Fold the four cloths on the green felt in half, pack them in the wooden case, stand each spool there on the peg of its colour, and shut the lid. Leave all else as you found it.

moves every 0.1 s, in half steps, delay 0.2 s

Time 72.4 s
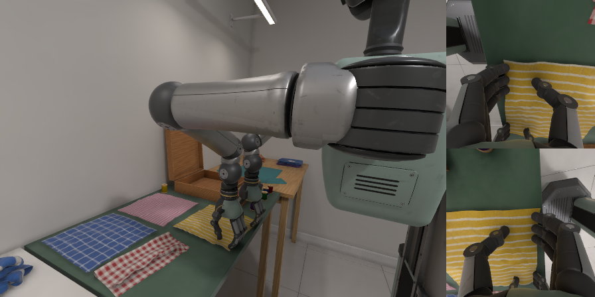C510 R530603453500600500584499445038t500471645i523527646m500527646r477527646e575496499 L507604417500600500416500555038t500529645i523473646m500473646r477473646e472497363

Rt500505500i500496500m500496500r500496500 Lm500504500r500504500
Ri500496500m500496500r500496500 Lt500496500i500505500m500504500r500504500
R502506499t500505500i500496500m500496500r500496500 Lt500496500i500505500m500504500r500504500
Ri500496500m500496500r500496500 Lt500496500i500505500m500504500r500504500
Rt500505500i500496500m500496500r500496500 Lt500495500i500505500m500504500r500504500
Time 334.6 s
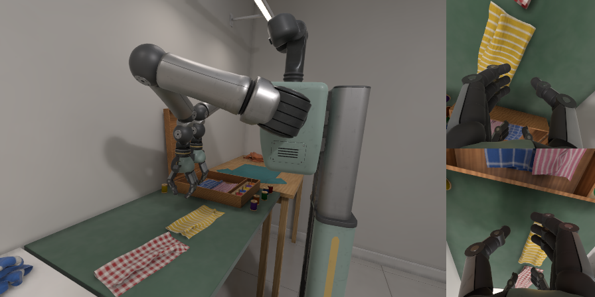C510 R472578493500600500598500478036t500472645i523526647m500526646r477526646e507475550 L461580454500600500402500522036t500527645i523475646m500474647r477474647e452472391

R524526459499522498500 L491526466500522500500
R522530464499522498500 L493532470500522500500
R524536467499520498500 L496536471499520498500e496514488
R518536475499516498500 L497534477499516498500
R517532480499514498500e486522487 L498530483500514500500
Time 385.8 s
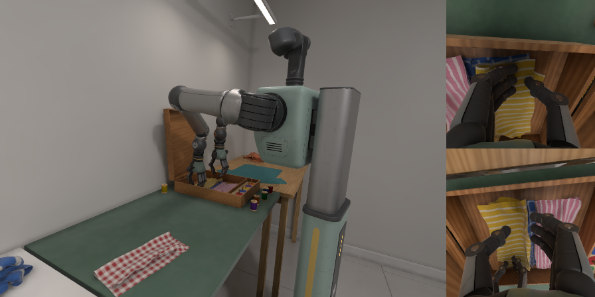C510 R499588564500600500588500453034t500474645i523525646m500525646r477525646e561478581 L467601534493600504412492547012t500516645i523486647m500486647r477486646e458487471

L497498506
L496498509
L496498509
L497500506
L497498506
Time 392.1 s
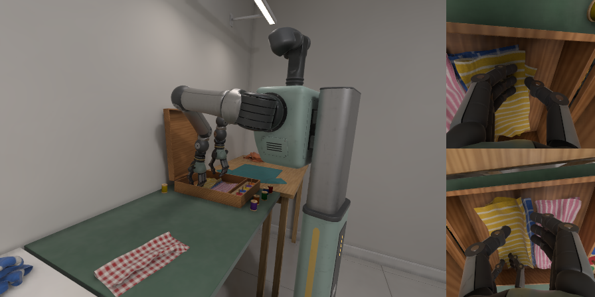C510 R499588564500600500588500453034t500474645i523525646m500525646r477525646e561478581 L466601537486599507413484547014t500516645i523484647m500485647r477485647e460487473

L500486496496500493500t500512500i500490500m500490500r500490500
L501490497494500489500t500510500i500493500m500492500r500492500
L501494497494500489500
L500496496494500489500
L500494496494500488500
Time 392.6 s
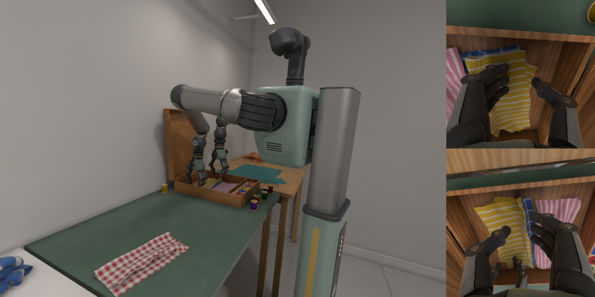C510 R499588564500600500588500453034t500474645i523525646m500525646r477525646e561478581 L466598537494600504412493547041t500530645i523471647m500471647r477471647e459486472

L500494496494500488500
L501496493494500489500
L501496493493500490500
L501498493492500488500
L503498492494500489500
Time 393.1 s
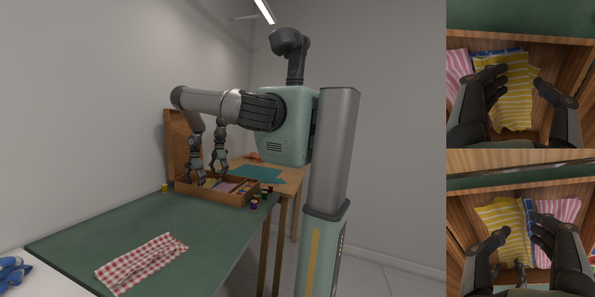C510 R499588564500600500588500453034t500474645i523525646m500525646r477525646e561478581 L466597536504600498412505547045t500532645i523470647m500470647r477469647e459487472

L501498493495500491500
L501498493495500491500
L502498495496500493500
hold
L501498497499500498500
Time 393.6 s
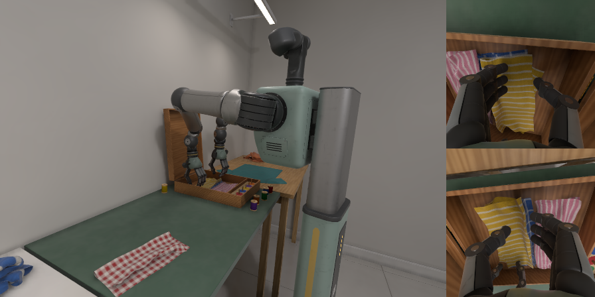C510 R499588564500600500588500453034t500474645i523525646m500525646r477525646e561478581 L467597535513599492413516547045t500532645i523470647m500470647r477469647e460488474

hold
hold
L501502497
L501504497
L501506497
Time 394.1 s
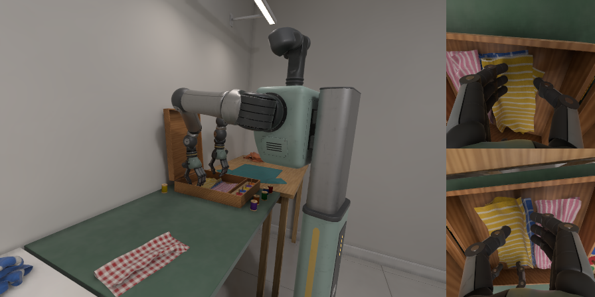C510 R499588564500600500588500453034t500474645i523525646m500525646r477525646e561478581 L467597535515599491413517547045t500532645i523470647m500470647r477469647e460489474

L501508497
L502510495
L502510495
L501508497
L501506497
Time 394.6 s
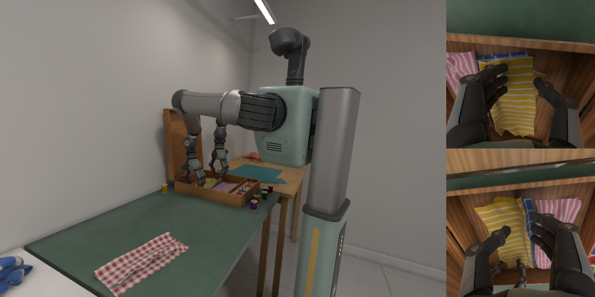C510 R499588564500600500588500453034t500474645i523525646m500525646r477525646e561478581 L467599534515599491413517547045t500532645i523470647m500470647r477469647e460490474

L501504497
L503504496
hold
hold
L502504495t500501500
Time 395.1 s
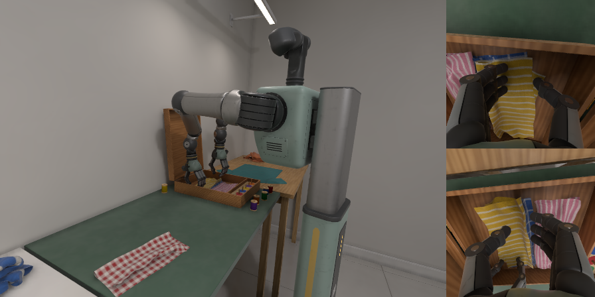C510 R499588564500600500588500453034t500474645i523525646m500525646r477525646e561478581 L467600534514599492413516547044t500531645i523470647m500470647r477469647e460491474

L500502491
L500502487
L500502487t500502501
L497502486
L497502486
L497502486
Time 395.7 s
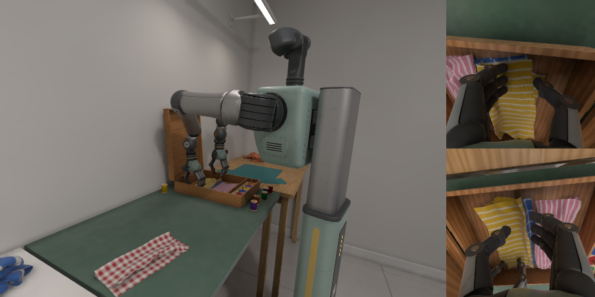C510 R499588564500600500588500453034t500474645i523525646m500525646r477525646e561478581 L466600533514599492413516547044t500531644i523470647m500470647r477469647e459491473

L497502486t500502501
L497502486
L497502486t500503501
L497502486
L500502487
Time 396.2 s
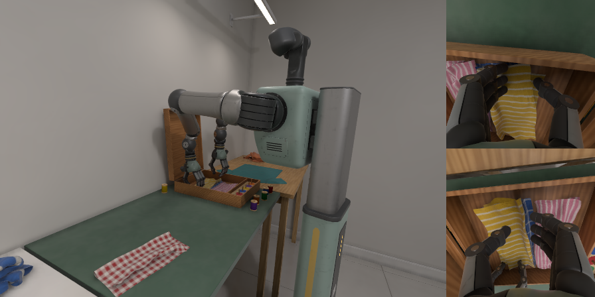C510 R499588564500600500588500453034t500474645i523525646m500525646r477525646e561478581 L465600530514599492413516547044t500532645i523470647m500470647r477469647e457490471

L501502488t500502500
L500502491t500502500
hold
hold
R502494499 L503492496501500502500t500499500i500503500m500503500r500503500
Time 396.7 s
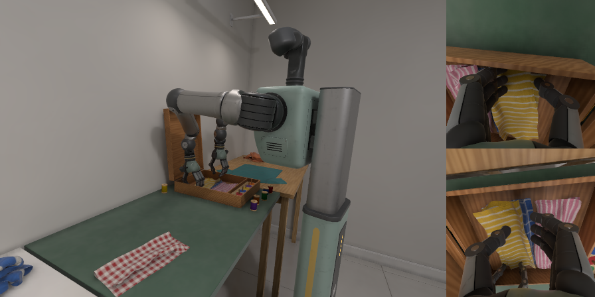C510 R499588564500600500588500453034t500474645i523525646m500525646r477525646e561478581 L465600528514599492413516547046t500533645i523470647m500470647r477469647e456490469

R502488499 L505480497502500504500t500495500i500505500m500505500r500506500
R499484498 L507468501503498505500
R499480498e497486495 L512460501504498507500t500495500
R500478500 L519458502505500509500t500494499i500504499m500504499r500504499
R500478500 L523458501505502509500t500498500i500500499m500501500r500500499e506466499
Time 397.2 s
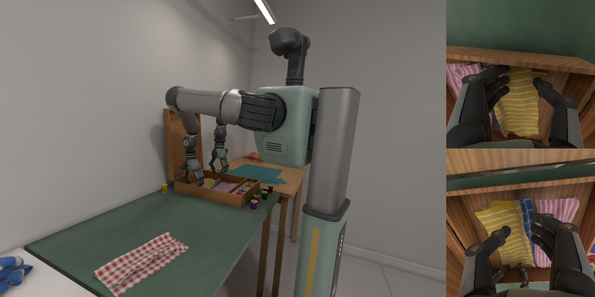C510 R498586565500600500588500453034t500474645i523525646m500525646r477525646e561477581 L466597529512599493413514547039t500530645i523474647m500473647r477474647e455487468

R499476498 L523460501505500509500
R499476498 L523460501504500507500i500499500r500499500
R497476499 L521458501503500505500
R496474500 L519460497502500504500
R496472500 L517460498502500504500
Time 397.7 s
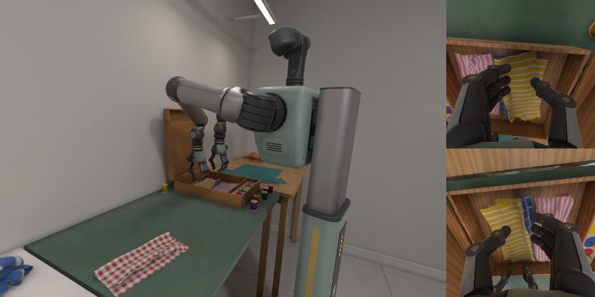C510 R498580565500600500588500453034t500474645i523525646m500525646r477525646e562472580 L472585530503600498412504547034t500527645i523475646m500475647r477475646e456477466

R497474499 L516460496
R497476499 L514462497501500502500
R497478499 L513470495501500502500
R497482499 L509478495501500502500
R497486499 L507482496
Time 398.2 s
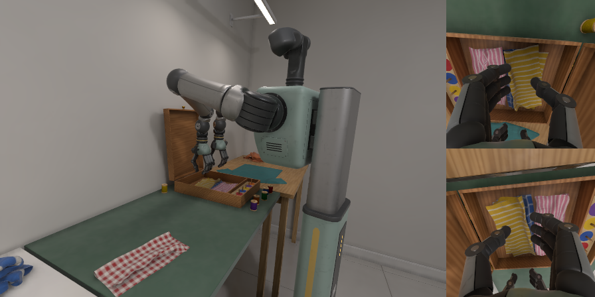C510 R497573565500600500588500453034t500474645i523525646m500525646r477525646e563469579 L475575530501600499412501547034t500527645i523475646m500475647r477475646e457472465

L505490497
hold
hold
hold
R502498483500504500500t500501500 L496500488503504501500t500498499m500501499
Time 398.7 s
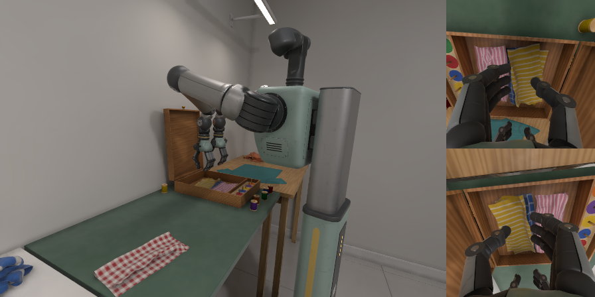C510 R496571566500600500588500453034t500474645i523525646m500525646r477525646e563468579 L477572529500600499412500547034t500527645i523475646m500475647r477475646e458470464

R503500467500510500500t500504499i500498500m500498500r500498500 L493500477503510501500t500495499i500502500m500503499r500502500
R504500451500514500500t500501500i500500501m500499500r500500501 L491500464500514500500t500499500i500500501m500501500r500499500
R505500439500518500500r500499500 L487500457500518500500t500497499i500501500m500502500r500501500e485490472
R504500435500520500500 L486500455500520500500t500501500m500499500e486488469
R504502433500520500500 L486500455500520500500m500499500
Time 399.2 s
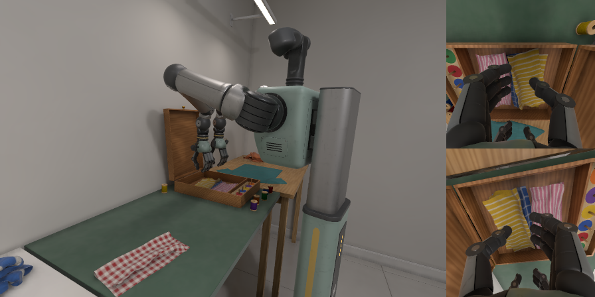C510 R497571558500600500584500446031t500475645i523524647m500524646r477525647e562468579 L475572524500600500416500554030t500524644i523476647m500477646r477476646e455469461

R505502436500518500500i500499499e475502486 L486502455500520500500t500502501
R505500436498518501500e474500484 L486502455500520500500
R505500436498520501500 L487502457500518500500
R505502436499520498500 L487500457500518500500
R505502436499520498500 L487500457500520500500
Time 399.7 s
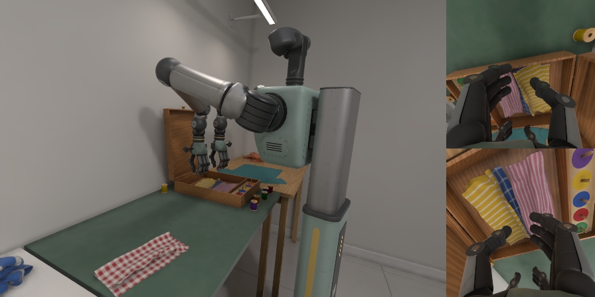C510 R498572541499600500572501431032t500475645i523524646m500524646r477524646e557469576 L471573512500600500428500569032t500526645i523476646m500476646r477476646e451466451

R504500435500518500500 L487500457500520500500
R504500437500518500500 L487502457500518500500
R506500438498518501500 L487502457500518500500
R506502438498520501500 L487502457498520501500
R506500438500520500500 L488500459498518501500
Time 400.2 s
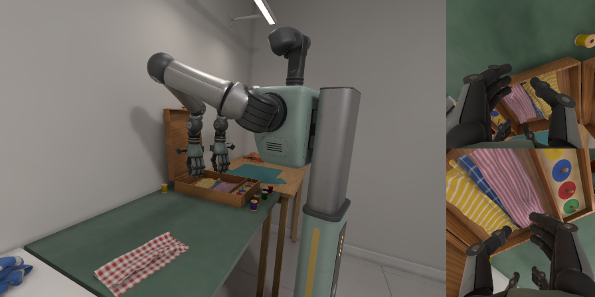C510 R499572523500600500558500419032t500475645i523523646m500524646r477524646e548471570 L467573501500600500442500581032t500526645i523476646m500476646r477476646e447465440

R505500445500516500500 L490500463500516500500e495494469
R506500454500514500500 L492500468500514500500
R505500466499510498500 L494500476500512500500
R503500476500506500500 L496500484500508500500
R503500487498504501500
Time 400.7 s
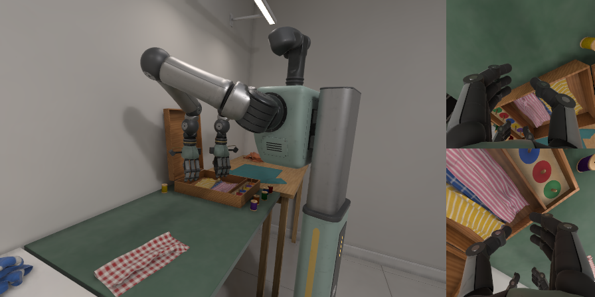C510 R500573508500600500544500410032t500475645i523524646m500524646r477524646e539473563 L463574490500600500456500590032t500526645i523476646m500476646r477476646e445464429

Re501496497 L504498498
R504498503500500500500
hold
hold
hold
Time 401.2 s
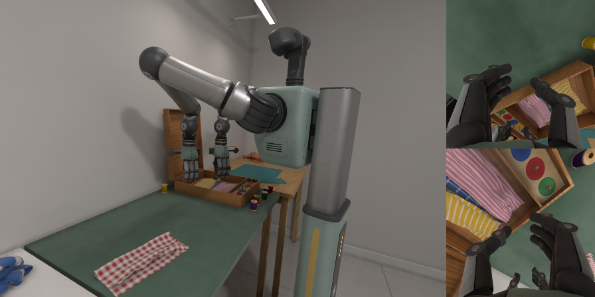C510 R500573507500600500543500410032t500475645i523524646m500524646r477524646e539472562 L463574489500600500457500590032t500526645i523476646m500476646r477476646e445464428

R504500500 L503498501
hold
L503498501
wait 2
B500503504
B500511514
B501522528
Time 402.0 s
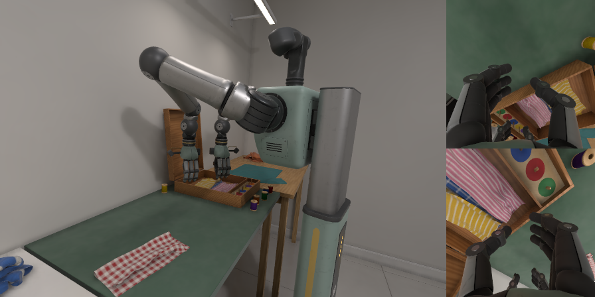C510 R500573507500600500543500410032t500475645i523524646m500524646r477524646e538472562 L463574489500600500457500590032t500526645i523476646m500476646r477476646e445464427

R496500493 B501534542
B500543554
B500550563
B500554569
B499557571
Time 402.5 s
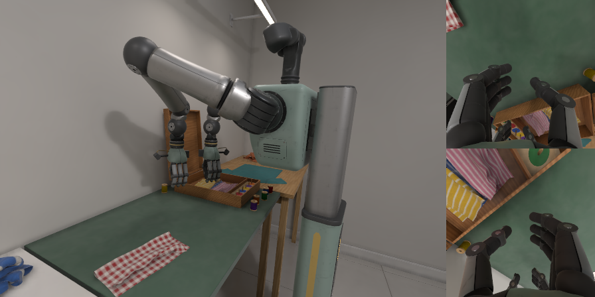C510 R485574487500600500553500416032t500475645i523524646m500524646r477524646e516472546 L450574465500600500446500584032t500526645i523476646m500476646r477476646e440464402

B499555570
B499553569
B499546560
B500540550
B501530539
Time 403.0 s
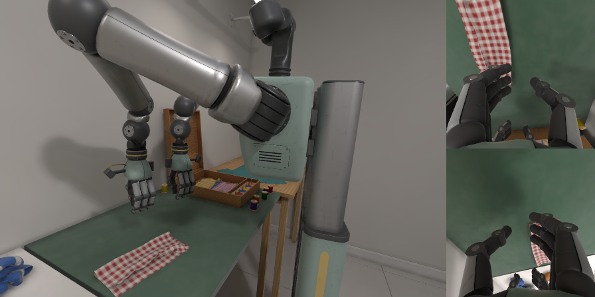C510 R461573436500600500574500433032t500475645i523524646m500524646r477524646e475472503 L433574406500600500426500567032t500526645i523476646m500476646r477476646e440464343

B501520526
B500508511
hold
hold
hold
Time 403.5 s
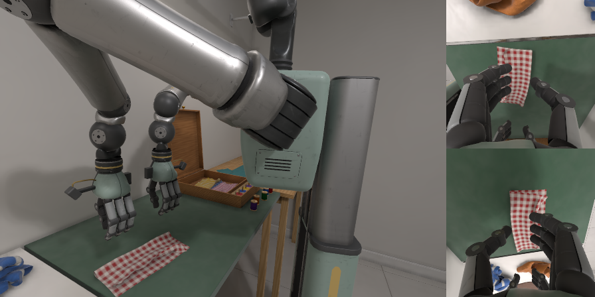C510 R454573410500600501582500443032t500475645i523524646m500524646r477524646e460472478 L431574376500600501418500557032t500526645i523476646m500476646r477476646e445464315

hold
hold
hold
hold
hold
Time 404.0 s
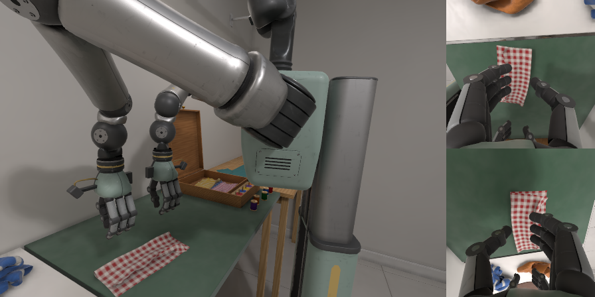C510 R454573411500600500582500443032t500475645i523524646m500524646r477524646e460472478 L431574377500600500418500557032t500526645i523476646m500476646r477476646e445464315

R502504504t500501500i500499500m500499500r500499500 L502502504t500498500i500501500m500501500
R500510504t500504500i500496500m500495500r500495500 L498508505t500495500i500504500m500504500r500504500
R498514505 L497516506t500495500
R497516508500502500500t500501500i500499500m500499500r500499500 L495518507t500496500i500504500m500504500r500504500
R496520509t500507498i500497499m500497499r500497499 L495518507t500496499i500501500m500501500r500501500
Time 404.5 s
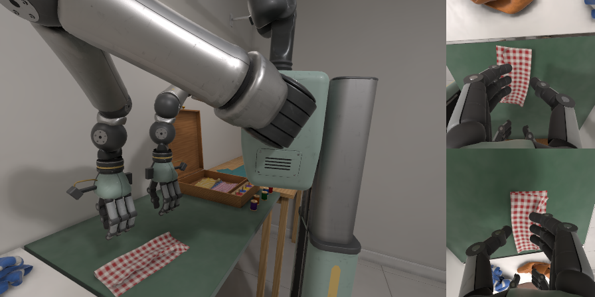C510 R454575411500600500582500443029t500476645i523522646m500523646r477523646e460473478 L430575378500600500418500557030t500524645i523477646m500477646r477477646e445465316

R496520509t500501500i500499500m500499500r500499500 L497518508499500498500t500490497i500505499m500505499r500504499
R497520508499502498500t500503499 L497520508t500499500i500499500m500499500r500499500
R499520507t500509497i500495499m500495499r500495499 L497520506t500496499i500502500m500502500r500502500
R499520507t500499500i500501500m500501500r500501500 L497520506t500504502i500499501m500500501r500500501
R498518505t500504499i500498499m500497499r500497499 L498518505t500503501
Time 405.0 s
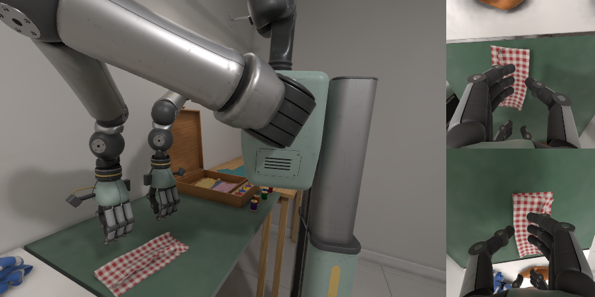C510 R453580413501600500581499442021t500480644i523519646m500519646r477519646e459477479 L429581380501600500418501557017t500516644i523482646m500482646r477482646e442468319

R498518505498502501500t500496502i500501501m500501501r500501501 L498518505
R500520504 L498520505
R500520504 L498520505497500499500
R500520504t500498501 L498520505e489524510
R500520504499502498500 L497518504500498500500e492528502
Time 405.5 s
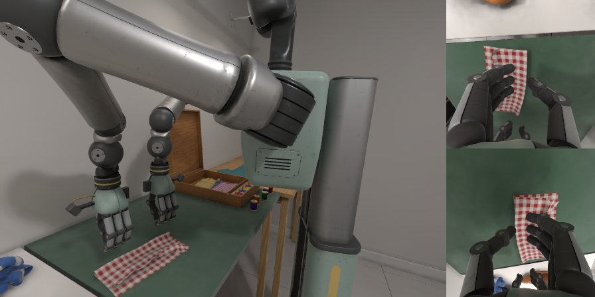C510 R452586414501600499581499441018t500482644i523518646m500518646r477518646e459481481 L427587381501600500418501557020t500519645i523481647m500482647r477481647e440472322

R499520503 L501520502e493528499
R499520503 L499518503500500500500e494524501
R502520504 L500520504e493522508
R502520504 L502520504e495512512
R501520502500502500500 L501520502e495516512
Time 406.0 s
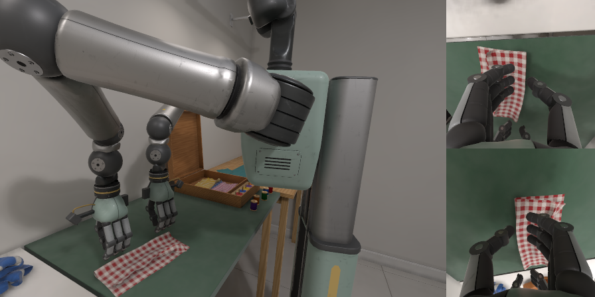C510 R451592415502600499580498440020t500480645i523518647m500518647r477518647e458485481 L426592382502600499418502557020t500520645i523481647m500482647r477481647e438479323

R501520502 L501518502500500500500e496516505
R501520502 L503518501e496516509
R503520501 L503520501
R504520500 L503520501
R503518501 L503518501
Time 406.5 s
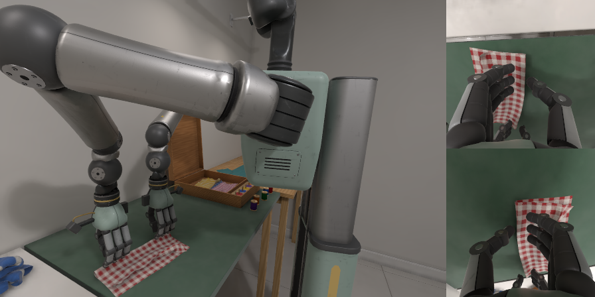C510 R451598416502600499579498439020t500480645i523518647m500518647r477518647e457489480 L426598382502600498418503557020t500520645i523481647m500482647r477481647e437482325

R501514502 L502514499
R503510501 L502510499
R503508501 L503506501
L503504501
hold
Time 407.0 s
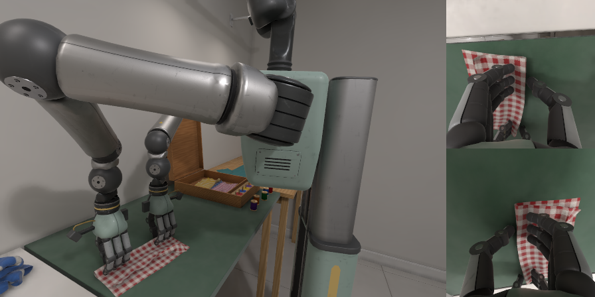C510 R451603416502600499579497439020t500480645i523518647m500518647r477518647e457493479 L426603382502600498418503557020t500520645i523481647m500482647r477481647e436486326

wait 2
R504498498t500503500i500497500m500496500r500496500 L504498498t500497500i500504500m500504500r500504500
R505500497t500505500i500495500m500495500r500495500 L505498497t500495500i500506500m500506500r500505500
R507500496i500495500m500495500r500495500 L508498498t500495500i500506500m500506500r500505500
R508500498t500505500i500495500m500494500r500494500 L508500498t500495500i500506500m500506500r500506500
R508500498t500505500i500495500 L505500497t500495500i500505500r500505500
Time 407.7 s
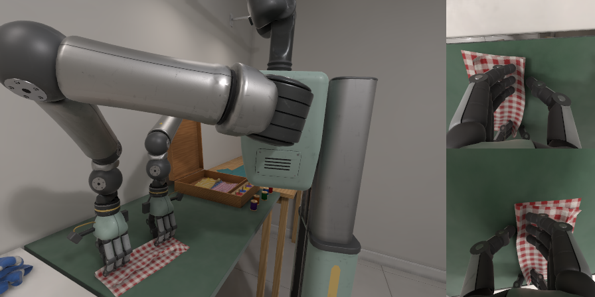C510 R451603415502600499579497439014t500483645i523515647m500515647r477515647e457493479 L427604382502600498418503557014t500517645i523485647m500486647r477485647e436486325

R505500497t500507498i500497499m500496499r500496499 L505498497t500488495i500507497m500507497r500507497
R505500497t500518491i500490496m500490496r500490496 L505500497t500478489i500513495m500513495r500512495
R506498499t500525486i500487494m500486494r500486494 L506500499t500478489i500512495m500513495r500512495
R504498500t500517491i500491496m500490496r500491496 L504498500t500486493i500506498m500510496r500506498
Rt500512494i500497499m500490496r500497499 Lt500490495i500501500m500509497r500501500
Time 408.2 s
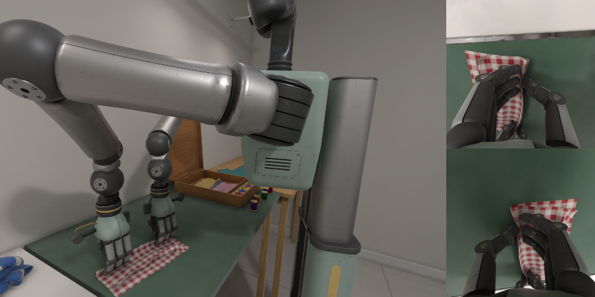C510 R452603414502600499579497439000t500491643i523509645m500509646r477508646e457494478 L428604381502600498418503557000t500508643i523494645m500491646r477494644e436486325

Rt500508496i500502502m500491497r500500501 Lt500494498i500497502m500508498r500498502
Rt500505498i500503502m500492498r500502501 Lt500497499i500496502m500507498r500497501
Rt500503499i500504502m500493498r500502501 Lt500498499i500496502m500506498r500497501
Rt500501500m500494499r500502501 Lt500499500i500497502m500505499r500498501
Rt500500501i500503502m500495499r500503501 Lt500500501i500497501r500498501
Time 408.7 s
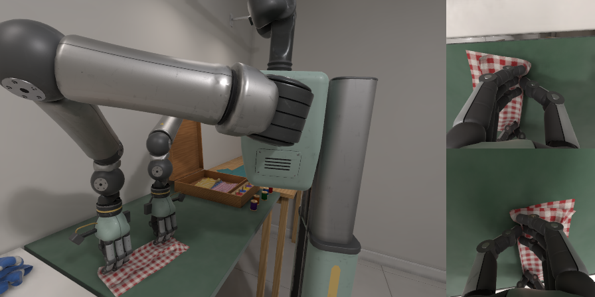C510 R453603414502600499579497439000t500494642i523503643m500511647r477503644e457494478 L428604381502600498418503557000t500507643i523498644m500490647r477496645e436486324

Rt500499501i500503502m500496499 Lt500501501i500498501m500504499
Rr500502501
Rt500499501m500497499 Lt500498499m500507496
Rr500501501
Lm500506496
Rt500499500
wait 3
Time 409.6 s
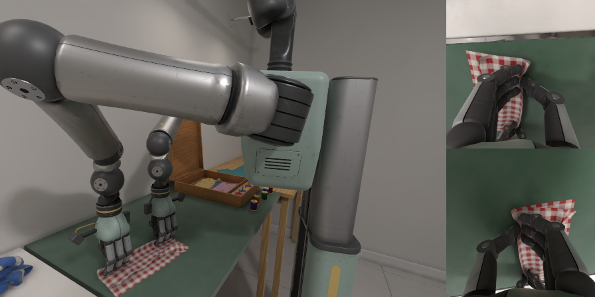C510 R453603414502600499579497439000t500491644i523507646m500509647r477507646e457494478 L428604381502600498418503557000t500508644i523494646m500491646r477494646e436486324

hold
hold
hold
Rt500503499m500494496
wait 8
R504490500e500488496 L504490500
R506478499501498502500 L506480499501502502500
R507468496502496504500 L508468498502504504500
R509462495502496504500 L510462497502504504500
R512458496 L512460496
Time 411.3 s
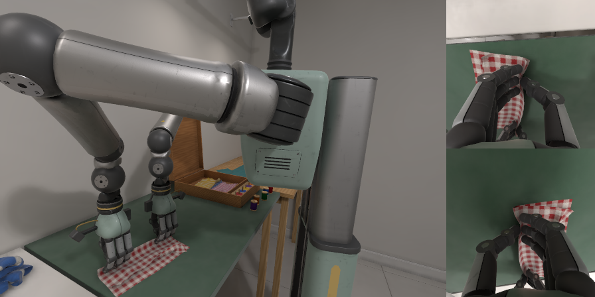C510 R453599414501600499580499440000t500491644i523507646m500508646r477507646e457490477 L429600380501600499419501558000t500508644i523494646m500491646r477494646e437483323

R513460495 L512460496
R513460495 L513460495
R512458494 L513458495
R512458494 L512458494e512468492
R511460494500498500500 L511458494e512470492
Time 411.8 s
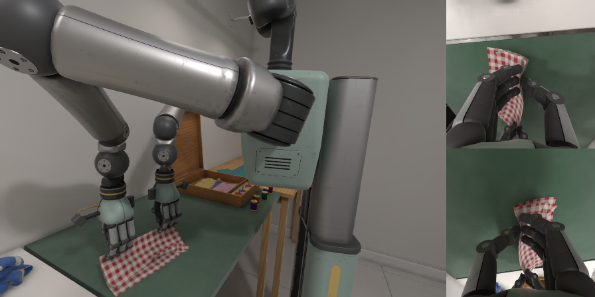C510 R456590413500600500581500441000t500491644i523507646m500508646r477507646e457484478 L432590379500600500419500559000t500508644i523494646m500491646r477494646e439478319

R506458499 L510458497500498500500
R503460501 L508458498
R503460501500498500500 L506458499500498500500
R504458503 L504460500498498501500
R504456503500498500500e511468508 L505458502498498501500
